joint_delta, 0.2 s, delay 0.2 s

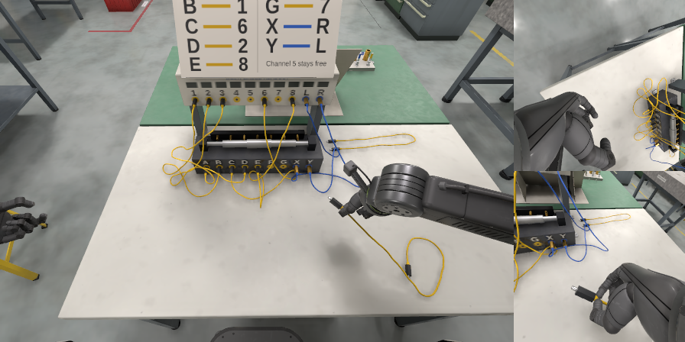R joints 52 67 -75 134 46 -78 124, 397 -204 163, -4 48 -88, 62 -67 -40, 0, tips 13 30 91, 16 43 92, 6 38 52, -9 36 47, -18 35 43. L joints 77 104 -101 97 -41 62 -101, 361 439 237, 36 -92 -16, 0 -17 98, 23, tips 14 -15 91, 14 -64 92, 6 -37 62, -8 -34 55, -18 -33 50. Torso joints 863. Base. Head 0 53. Camera 127 1 676, 61 0 -80, 0 -100 0

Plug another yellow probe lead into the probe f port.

R679297330344606485762500t503514492i503487491m500500500r500500500l500500500 L501502500501501501499501t500501501i500500500m500500500r500500499l500500500 B500500500
